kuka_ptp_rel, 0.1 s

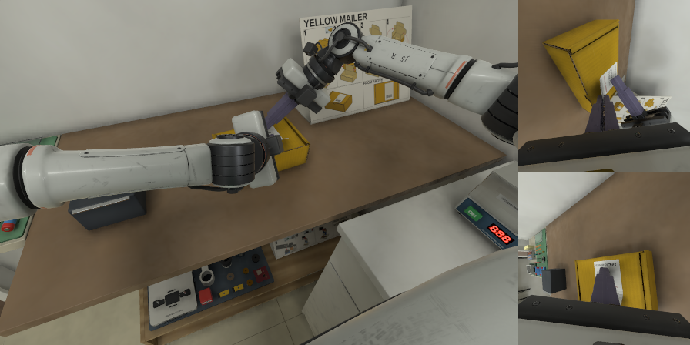R joints 83 53 -82 74 -65 65 -147, 603 -239 83, 25 58 -77, -23 -74 -63, 0. L joints 89 -2 -102 91 -150 51 15, 525 -230 94, 63 -57 -52, 64 0 77, 3. Torso joints 295. Base. Camera 142 -31 444, 63 -27 -73, -39 -92 0

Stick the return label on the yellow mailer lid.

R: PTP_REL {A1 0.05, A2 0.14, A3 -0.06, A4 0.35, A5 -0.26, A6 -0.23, A7 0.16}
R: GRIP(0.1)
L: GRIP(16.1)
